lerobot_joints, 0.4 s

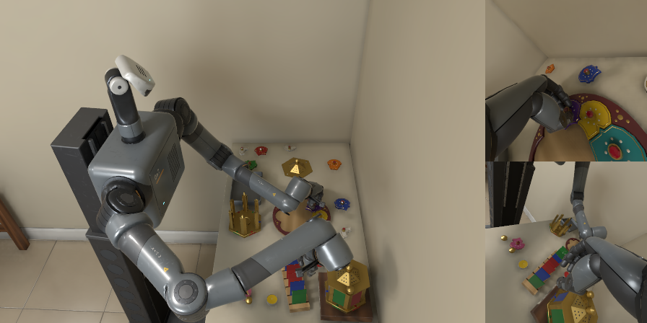R joints 61 52 -50 86 113 -89 -76, 562 -140 1006, 0 0 -100, -50 87 0, 21, tips 17 28 124, 25 66 125, 6 65 124, -13 40 66. L joints 17 22 -32 87 -11 -99 100, 556 278 809, 0 6 -100, -34 -94 -5, 10, tips 18 -36 121, 25 -63 124, 6 -63 124, -13 -42 57. Torso joints 696. Base. Camera 590 -847 2050, -19 72 -67, 98 20 -6
{"right_j1.pos": 61.4, "right_j2.pos": 51.9, "right_j3.pos": -49.8, "right_j4.pos": 85.6, "right_j5.pos": 113.4, "right_j6.pos": -89.4, "right_j7.pos": -76.0, "right_grip.pos": 22, "right_thumb_x.pos": 17.1, "right_thumb_y.pos": 27.9, "right_thumb_z.pos": 123.8, "right_index_x.pos": 25.2, "right_index_y.pos": 65.9, "right_index_z.pos": 124.5, "right_middle_x.pos": 5.6, "right_middle_y.pos": 65.0, "right_middle_z.pos": 124.2, "right_ring_x.pos": -13.1, "right_ring_y.pos": 40.2, "right_ring_z.pos": 66.4, "left_j1.pos": 17.3, "left_j2.pos": 22.4, "left_j3.pos": -32.4, "left_j4.pos": 87.4, "left_j5.pos": -11.0, "left_j6.pos": -99.3, "left_j7.pos": 99.9, "left_grip.pos": 11, "left_thumb_x.pos": 17.7, "left_thumb_y.pos": -36.3, "left_thumb_z.pos": 121.0, "left_index_x.pos": 25.0, "left_index_y.pos": -62.9, "left_index_z.pos": 123.8, "left_middle_x.pos": 5.6, "left_middle_y.pos": -63.0, "left_middle_z.pos": 123.8, "left_ring_x.pos": -13.5, "left_ring_y.pos": -41.9, "left_ring_z.pos": 56.8, "t1.pos": 695.9, "forward.pos": 0.0, "left.pos": 0.0, "turn_left.pos": 0.0}

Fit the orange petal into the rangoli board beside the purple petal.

{"right_j1.pos": 61.5, "right_j2.pos": 52.0, "right_j3.pos": -49.8, "right_j4.pos": 85.7, "right_j5.pos": 113.4, "right_j6.pos": -89.4, "right_j7.pos": -76.0, "right_grip.pos": 22, "right_thumb_x.pos": 16.9, "right_thumb_y.pos": 27.4, "right_thumb_z.pos": 123.5, "right_index_x.pos": 25.3, "right_index_y.pos": 65.8, "right_index_z.pos": 124.5, "right_middle_x.pos": 5.6, "right_middle_y.pos": 64.9, "right_middle_z.pos": 124.2, "right_ring_x.pos": -13.3, "right_ring_y.pos": 40.2, "right_ring_z.pos": 66.5, "left_j1.pos": 17.1, "left_j2.pos": 24.5, "left_j3.pos": -29.9, "left_j4.pos": 92.5, "left_j5.pos": -9.7, "left_j6.pos": -101.2, "left_j7.pos": 95.4, "left_grip.pos": 17, "left_thumb_x.pos": 16.6, "left_thumb_y.pos": -30.4, "left_thumb_z.pos": 122.2, "left_index_x.pos": 25.0, "left_index_y.pos": -63.7, "left_index_z.pos": 124.8, "left_middle_x.pos": 5.6, "left_middle_y.pos": -63.9, "left_middle_z.pos": 123.8, "left_ring_x.pos": -13.5, "left_ring_y.pos": -40.9, "left_ring_z.pos": 61.8, "t1.pos": 695.9, "forward.pos": 0.0, "left.pos": 0.0, "turn_left.pos": 0.0}
